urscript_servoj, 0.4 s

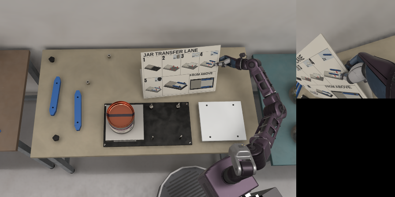R joints 46 62 -32 70 110 -57 53, 584 -341 156, 23 93 -27, 80 -34 -49, 0, tips 12 34 104, 20 43 106, 4 44 104, -8 35 47, -18 35 43. Torso joints 654. Base. Camera 74 391 1608, 32 -20 -93, -47 -88 3
servoj([0.8019, 1.0814, -0.5509, 1.2274, 1.9119, -0.9988, 0.9174])
rq_move(255)
set_thumb([0.012, 0.034, 0.104])
set_index([0.020, 0.043, 0.106])
set_middle([0.004, 0.044, 0.104])
set_ring([-0.008, 0.035, 0.047])
set_little([-0.018, 0.035, 0.043])
set_torso([0.654])
set_base([0.000, 0.000, 0.0000])

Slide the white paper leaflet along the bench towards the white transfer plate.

servoj([0.7868, 1.0990, -0.5301, 1.2043, 1.9409, -1.0242, 0.8775])
rq_move(253)
set_thumb([0.018, 0.067, 0.084])
set_index([0.014, 0.023, 0.095])
set_middle([0.004, 0.030, 0.095])
set_ring([-0.008, 0.034, 0.048])
set_base([0.000, 0.000, 0.0001])
